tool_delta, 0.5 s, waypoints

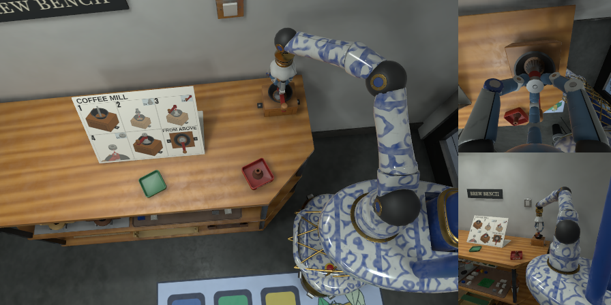R 124 1145 691, 1 100 -1, 86 -1 -51, 23, tips 0 -18 146, 17 10 146, -18 10 147. Base. Camera 1294, -6 94 35, 100 6 0

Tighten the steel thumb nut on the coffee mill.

R500500500500500467503t500497500i502501501m499501500 B500500500
